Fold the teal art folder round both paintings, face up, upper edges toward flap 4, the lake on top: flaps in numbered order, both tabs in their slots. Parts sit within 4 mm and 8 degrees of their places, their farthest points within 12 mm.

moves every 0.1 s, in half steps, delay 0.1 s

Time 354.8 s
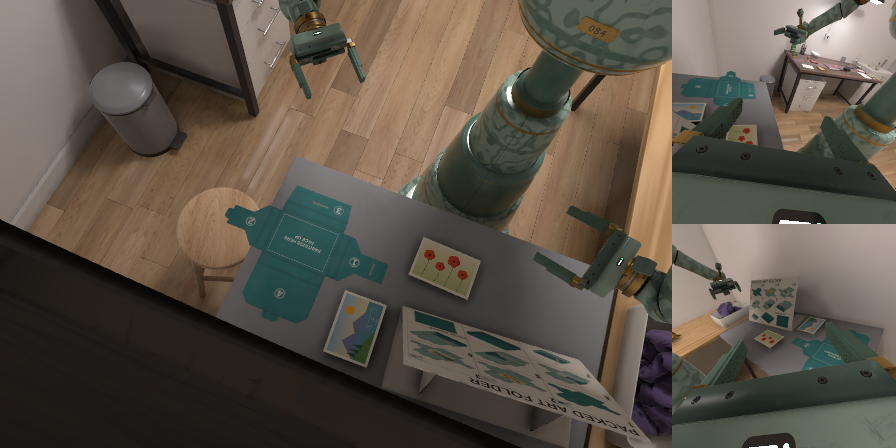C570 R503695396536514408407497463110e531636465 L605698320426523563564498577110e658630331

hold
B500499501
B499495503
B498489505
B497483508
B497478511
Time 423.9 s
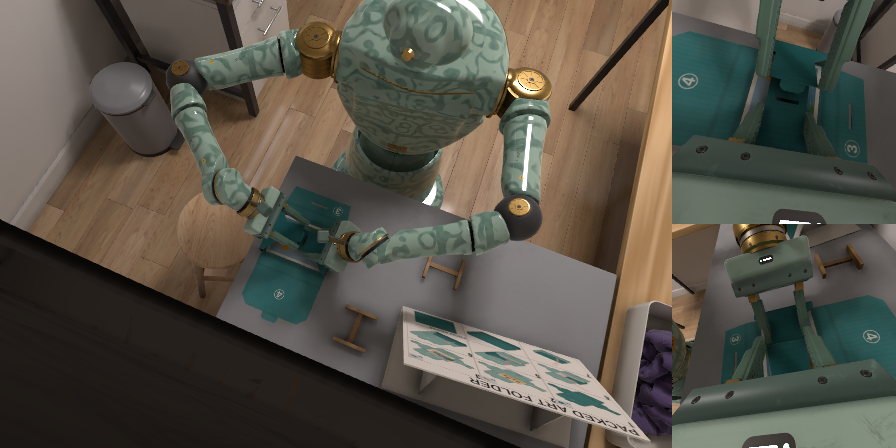C570 R484753335575560471464500407053e415717418 L488764333434571525536500593053e592707330

R501508496
hold
hold
hold
R496502499
R497504500497500500500 L500514503
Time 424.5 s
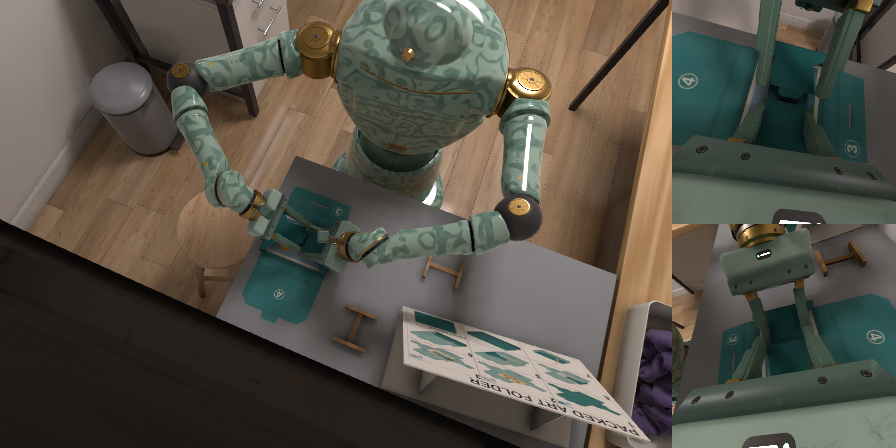C570 R485754335575560471464501407053e415718418 L488764333434571525537500593053e592707330

R497504500 L502514501499500494500
L502512501498500493500
R500500497 L502510501498500493500
L502510501498500493500
R501504496500502500500 L502508501498500493500
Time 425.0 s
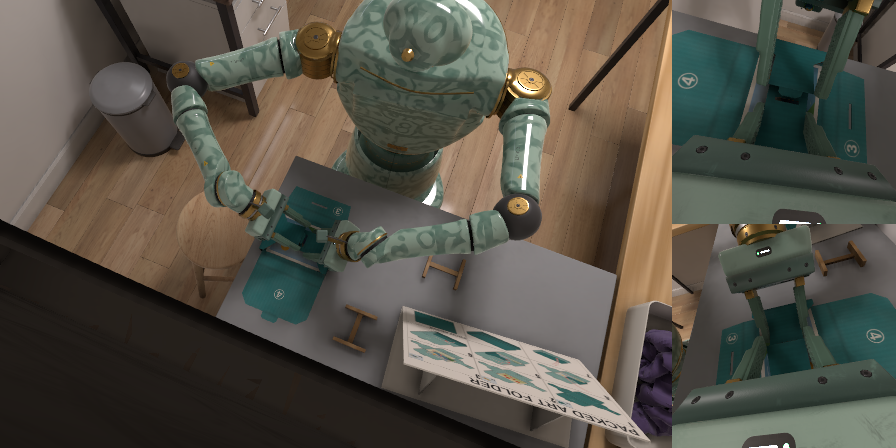C570 R485755335575559471464500407053e415718418 L488764333436573525536500593053e591705330

R501508496
R500510497
R500510497
R500508497500500500500
R500508497
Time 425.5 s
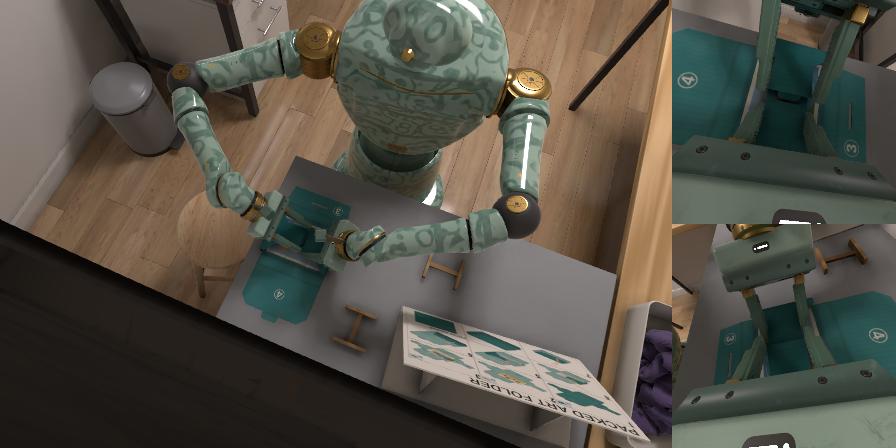C570 R485757334575559471463500407053e415719417 L488764333437574525536500593053e591705330

R500508497
R500506497
R500506497
R500506497
hold
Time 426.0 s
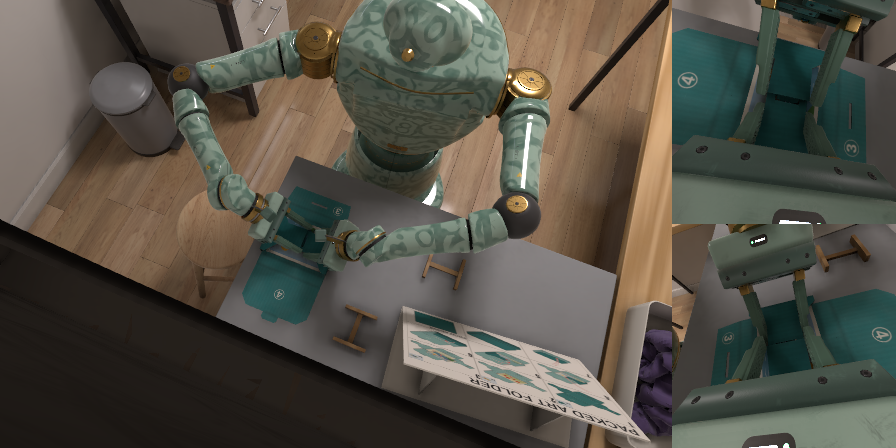C570 R486758334575559471464500407053e415719417 L488764333437574525536500593053e591705330

hold
hold
R500504497
R500506497
R498506499
R498506499
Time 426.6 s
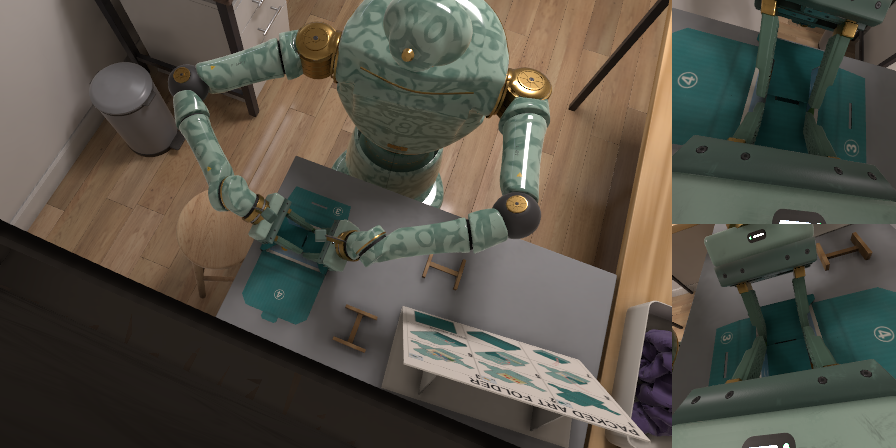C570 R486759334575559471464500407053e416720417 L488764333437574524536500593053e591704331

R500508497 L502506501
L502504501
R500508497
hold
hold
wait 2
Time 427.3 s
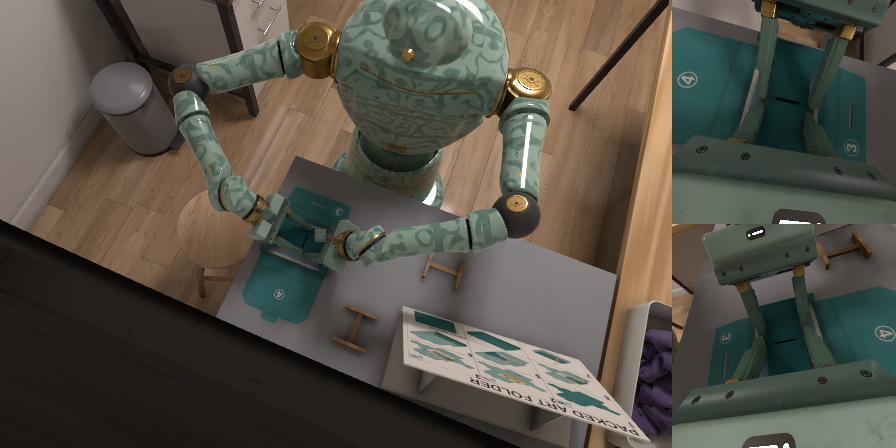C570 R486760334576559471464501407053e416720417 L488765333437574524536500593053e591704331

R500500500500500500500 L500500500500500500500
hold
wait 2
R500500500500500500510 L500500500500500500517
hold
hold
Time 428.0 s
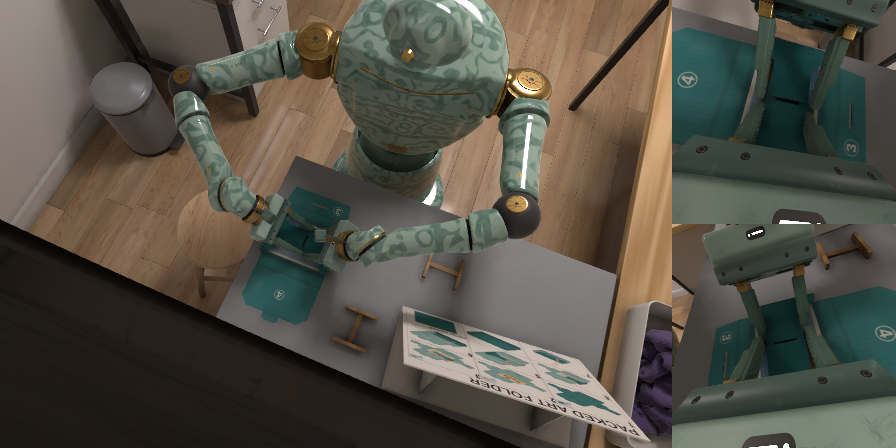C570 R486760334576559471464501407063e416720417 L488764333437574525536500593070e591704331

hold
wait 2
R499498502499500502500
R496496502 L500496503498500499500
R493492512501500506500 L500486503
R494486535501502508500 L500472503498500499500
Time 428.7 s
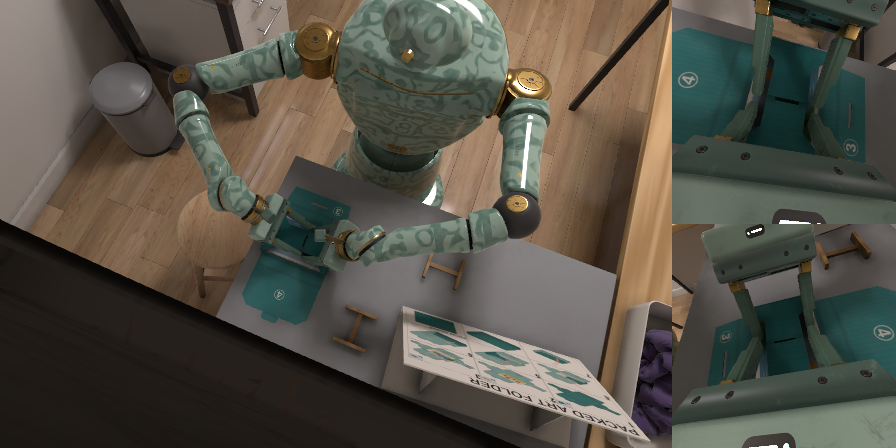C570 R485759335575560471464500407063e415719418 L488763333438574524536500593070e591703331

R498486563502502514500 L500466503
R504492592505500521500 L500472503
R509502606505500524487 L497484500
R510510604505500524500 L492492494502500501500
R508518590505500521500 L479498487502500504500
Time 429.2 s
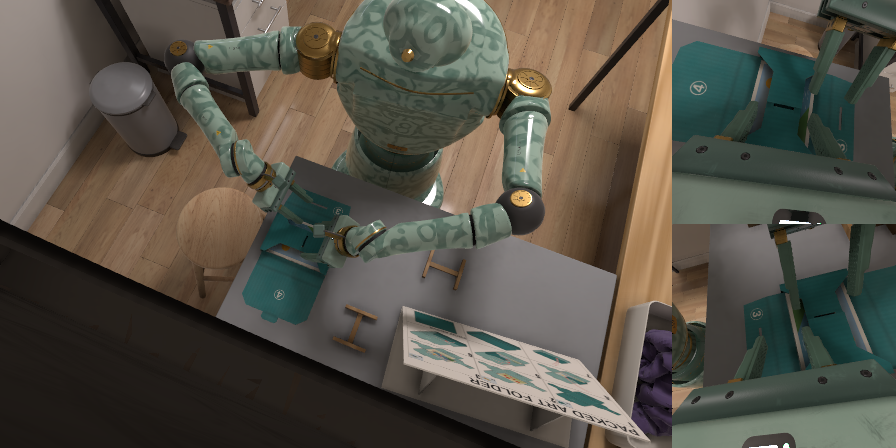C570 R485758358562573472463496407050e413715435 L487758333438575524536500593070e591700331

R505528561505500514500 L468500479502500507500
R502534534504498508500 L459502472502500507500
R502532514 L455502470502500507500
R500524503 L459504472502500507500
R500514500 L468508479501500506500
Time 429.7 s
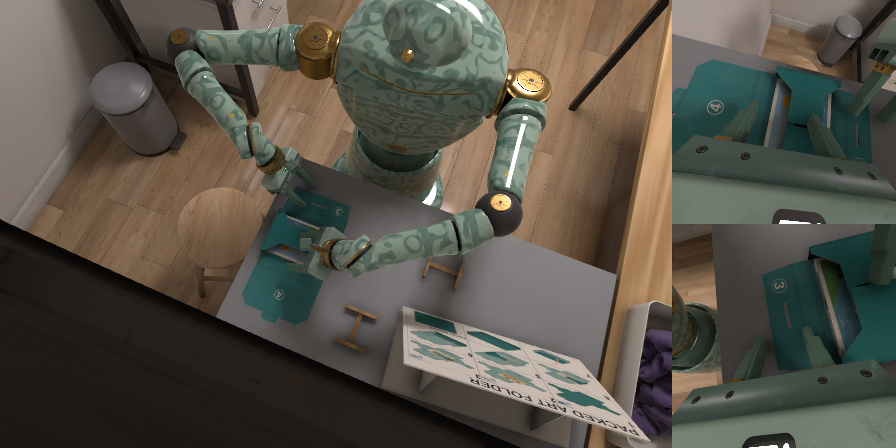C570 R486766366557578474464495407050e413716440 L477758326434570526537500593070e581708333

R500508503 L481512486
L492516494
L498518499
L500514500
R500508500 L500514500500500500500
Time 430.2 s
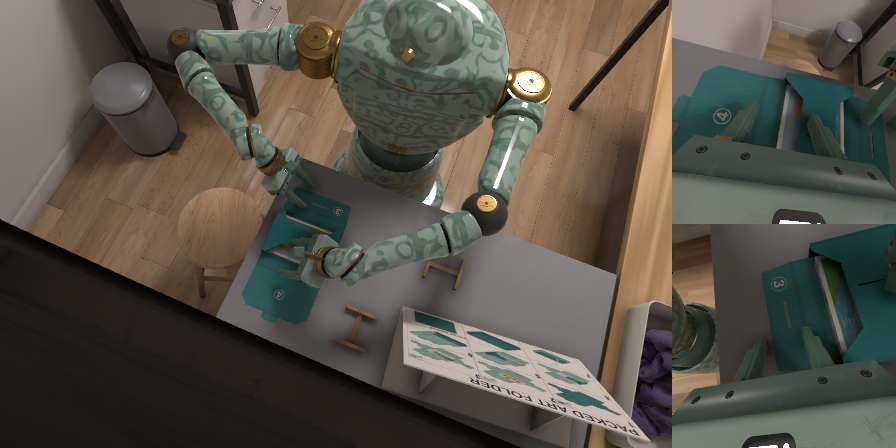C570 R486766367557578474464495407049e413716440 L474761324433569527537500593070e578712334

hold
hold
hold
R497504498 L500514497
R495502494
R493500490
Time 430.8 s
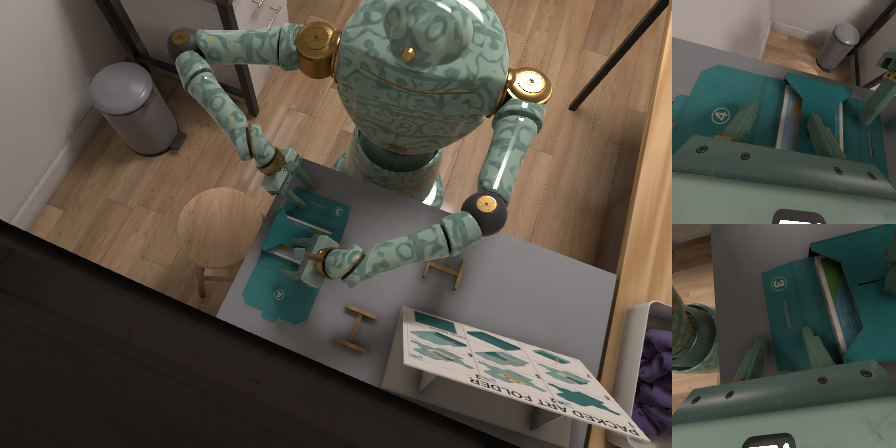C570 R486766366558577474464496407051e413716440 L474761324432568528537498593070e578713334

R494500488
R496500492
R498500493
R498500496
hold
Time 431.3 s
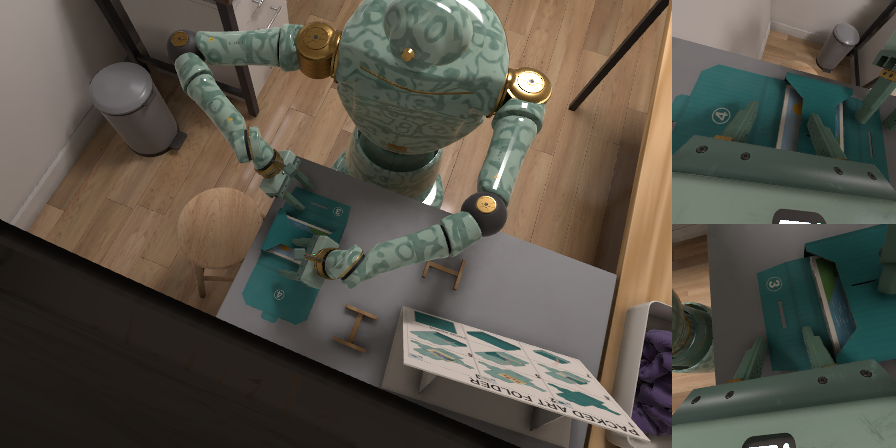C570 R485766365557578474464496407051e413716439 L474761324432568528537498593070e578713334

R500496497
R498494496
R500490497497500500500
R498488499496500502500
R500492503493500502500
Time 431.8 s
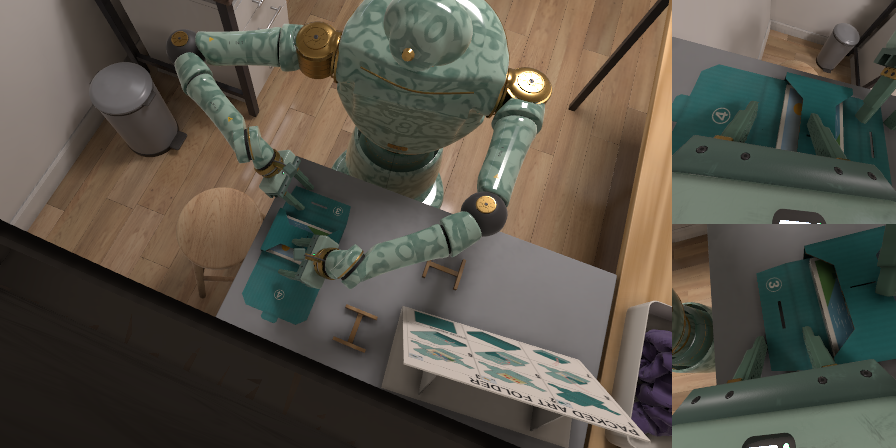C570 R485764365557578474464495407051e413715439 L474761324432568528537498593070e578713334

R502498507493500502500
R504506508494500501500
R500508503496500502500
R500506497
R498502493
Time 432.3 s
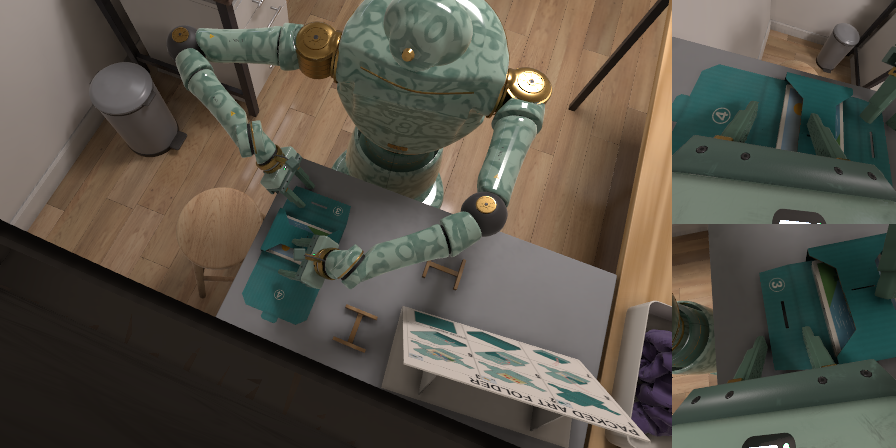C570 R485765366556578470464490407050e413715441 L474761324432568528537498593070e578713334

R498502493
R498500496
R498496496
R500490497
R500486497
